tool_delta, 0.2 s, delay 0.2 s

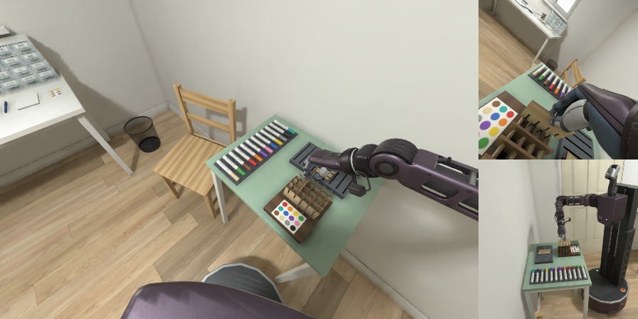R 209 431 273, -7 100 3, -68 -7 73, 0, tips 12 34 105, 20 45 106, 6 46 105, -9 35 47, -18 35 43. Base. Camera 570, 0 79 61, 100 0 0

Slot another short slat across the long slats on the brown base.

R500501503501502504500t501514495i499493498m499493496r500500500l500500500 B500500500
